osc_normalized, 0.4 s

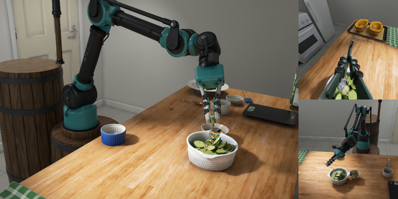R 971 -312 187, 37 -69 -62, -93 -33 -19, 9. Camera 1192 -1053 499, -47 82 -34, 86 51 4

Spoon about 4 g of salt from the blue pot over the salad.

[0.006, 0.168, 0.100, -0.440, -0.176, 0.210, 1.00]
